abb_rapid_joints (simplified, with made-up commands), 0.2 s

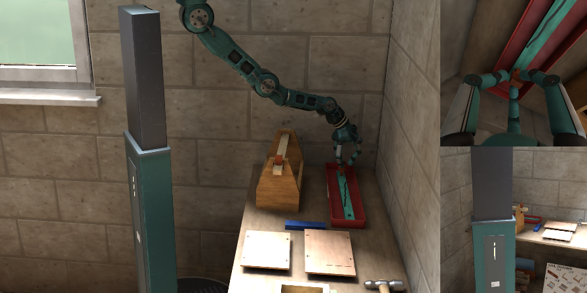R joints 10 38 35 -23 -34 -147, 627 -127 82, 5 -3 -100, -88 48 -6, 25, tips 0 -22 152, 18 10 152, -18 10 152. Torso joints 827. Base. Camera -508 -1660 921, 34 86 -38, 93 -38 -1
MoveAbsJ [10.3,38.4,35.3,-23.1,-33.9,-147.1], v10, fine, tool0;
g_MoveTo 25.5;
Set_thumb [0.0,-21.5,152.0];
Set_index [18.1,10.5,152.4];
Set_middle [-17.9,10.4,152.2];
Set_torso [826.6];
Set_base [0.0,0.0,0.0];

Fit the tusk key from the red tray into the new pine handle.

MoveAbsJ [10.3,38.3,35.4,-23.1,-33.9,-147.2], v10, fine, tool0;
g_MoveTo 18.3;
Set_thumb [0.0,-17.6,152.0];
Set_index [14.2,8.5,152.4];
Set_middle [-14.0,8.4,152.2];
Set_base [0.1,0.0,0.0];
